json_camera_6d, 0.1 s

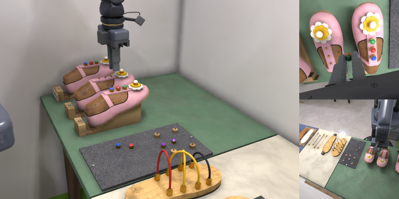R -110 -104 963, -2 90 44, 58 37 -73, 13. Camera 508, 2 -90 -44
{"arm": {"position": [-0.110, -0.104, 0.963], "rotation": [0.816, -0.243, 0.524, 0.577, 0.369, -0.728], "gripper": 0.013}}

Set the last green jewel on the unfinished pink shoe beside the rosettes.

{"arm": {"position": [-0.123, -0.110, 1.006], "rotation": [0.852, -0.223, 0.473, 0.523, 0.390, -0.758], "gripper": 0.000}}
